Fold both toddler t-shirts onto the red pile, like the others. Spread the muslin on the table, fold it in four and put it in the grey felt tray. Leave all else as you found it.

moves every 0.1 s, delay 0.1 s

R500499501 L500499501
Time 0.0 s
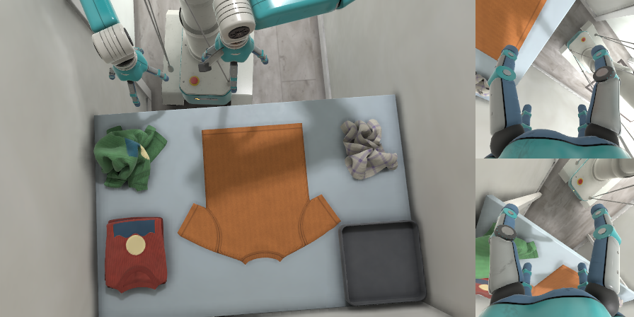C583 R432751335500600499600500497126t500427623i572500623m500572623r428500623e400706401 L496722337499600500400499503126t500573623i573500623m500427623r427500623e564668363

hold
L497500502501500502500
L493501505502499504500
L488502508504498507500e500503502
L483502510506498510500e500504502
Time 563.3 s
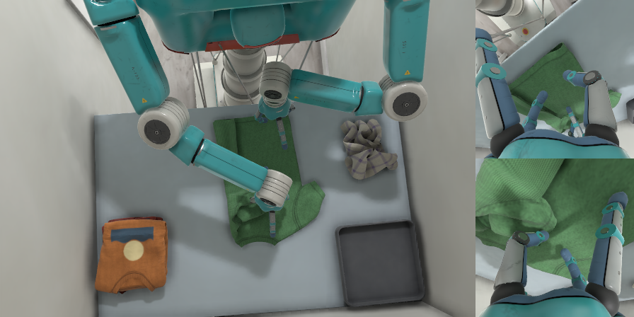C583 R522776254503599489600498510029t500479623i590500614m500522624r404500608e458709295 L524767312507598484596497529039t500526623i596500608m500474623r404500608e592715313

hold
Ri503500497
Ri503500498
R500496501i504500497
R501491500
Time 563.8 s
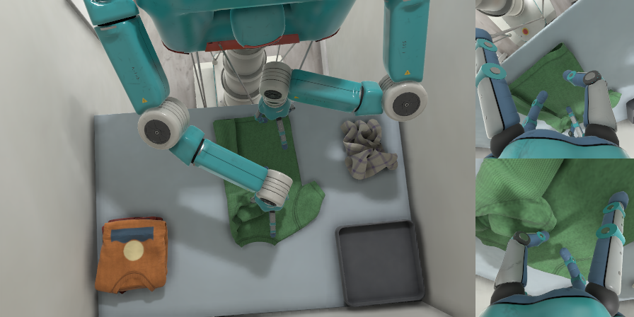C583 R522776254503599489600498510028t500479623i591500613m500521623r404500608e458709295 L524767312507598484596497529039t500526623i596500608m500474623r404500608e592715313

R501485499i504500497
R501481498500500499500i503500497
R496479496
R487481492501501500500i503500498
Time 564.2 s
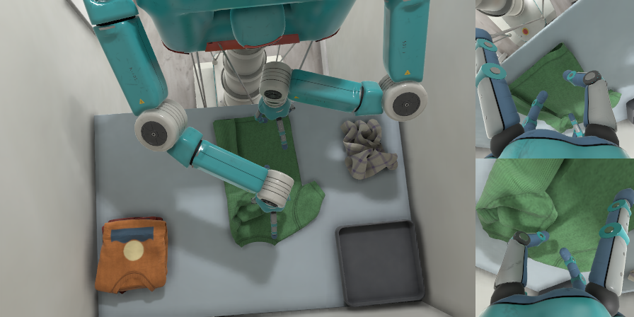C583 R522768253504599489599497510028t500479623i594500611m500521623r404500608e456707293 L524767312507598484596497529039t500526623i596500608m500474623r404500608e592715313

R478484489502501501500
R472488487502500500500e477494490
R469493487502500500500i501500499
R470497488502500501500
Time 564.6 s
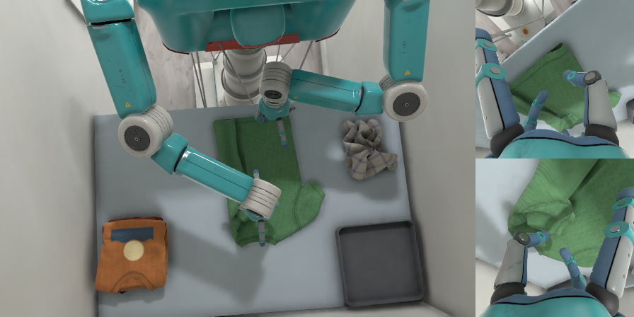C583 R512764248503600491600498509028t500479623i596500609m500521623r404500608e449705290 L524767312507598484596497529039t500526623i596500608m500474623r404500608e592715313

R473500490502500501500
R476502491502500501500
R480503493
R485503495501500500500
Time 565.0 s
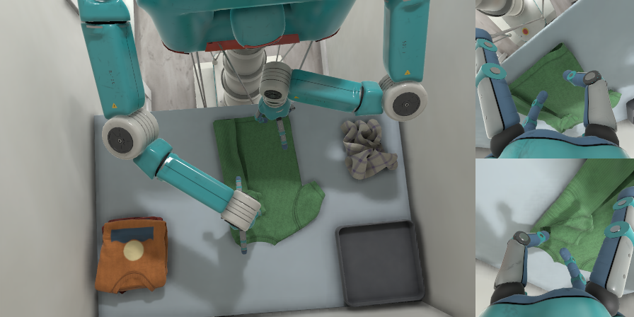C583 R501765243502600494600499509028t500479623i596500608m500521623r404500608e441704288 L524767312507598484596497529039t500526623i596500608m500474623r404500608e592715313

R491502498
R496500499
hold
hold
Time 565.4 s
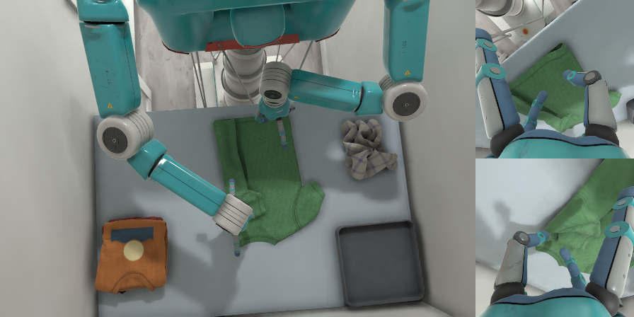C583 R498766242502600495600499509028t500479623i596500608m500521623r404500608e438705288 L524767312507598484596497529039t500526623i596500608m500474623r404500608e592715313

hold
R500500501t500506500m500495500
R500503500
R499506500501500501500t500506500
R499508500t500502500m500497500
